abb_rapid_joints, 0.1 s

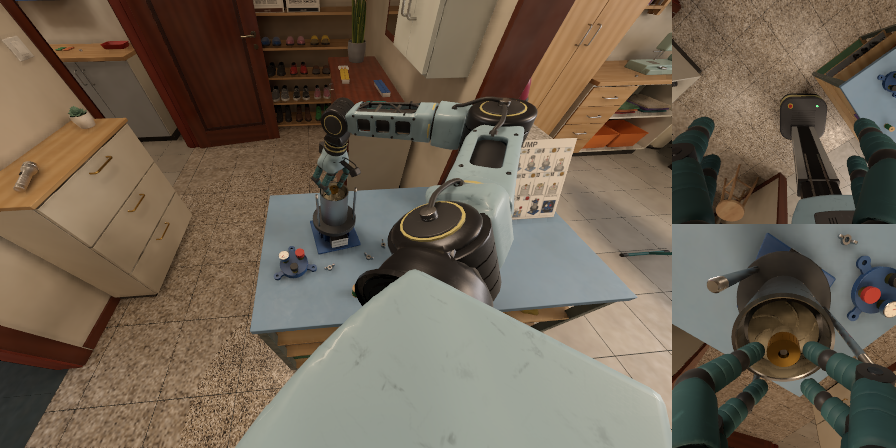R joints 58 97 -67 103 88 -72 -71, 411 -513 235, 16 -4 -99, 20 98 0, 31, tips 18 -23 131, 19 23 131, -19 23 131, -19 -23 131. L joints 153 30 -127 82 -40 101 -51, 440 182 560, 0 0 -100, 0 -100 0, 112, tips 19 66 131, 19 -66 131, -19 -66 131, -19 66 131. Torso joints 800. Base. Head -57 50. Camera 95 -66 696, 35 -54 -77, -83 -55 0
T_ROB_R: MoveAbsJ [57.9,96.5,-66.6,102.6,88.2,-71.8,-70.9], vmax, fine, tool0;
T_ROB_R: g_MoveTo 30.6;
T_ROB_R: Set_thumb [18.3,-23.5,131.2];
T_ROB_R: Set_index [18.6,23.3,130.9];
T_ROB_R: Set_middle [-18.6,22.7,130.9];
T_ROB_R: Set_ring [-18.6,-22.6,130.9];
T_ROB_L: MoveAbsJ [153.4,29.9,-127.4,82.2,-39.6,100.7,-51.3], vmax, fine, tool0;
T_ROB_L: g_MoveTo 111.7;
T_ROB_L: Set_thumb [18.6,66.1,131.0];
T_ROB_L: Set_index [18.6,-66.1,131.0];
T_ROB_L: Set_middle [-18.6,-66.1,131.0];
T_ROB_L: Set_ring [-18.6,66.1,131.0];
Set_torso [800.3];
Set_base [0.0,0.0,0.0];
Set_head [-56.6,49.8];

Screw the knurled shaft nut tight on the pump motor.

T_ROB_R: MoveAbsJ [62.4,96.1,-70.7,99.5,96.0,-72.4,-116.1], vmax, fine, tool0;
T_ROB_R: g_MoveTo 30.3;
T_ROB_R: Set_thumb [18.3,-23.3,131.1];
T_ROB_R: Set_index [18.6,23.6,131.3];
T_ROB_R: Set_middle [-18.6,22.9,131.0];
T_ROB_R: Set_ring [-18.6,-22.1,130.9];
T_ROB_L: MoveAbsJ [153.4,29.9,-127.4,82.3,-39.6,100.7,-51.3], vmax, fine, tool0;
Set_base [0.0,-0.1,0.0];
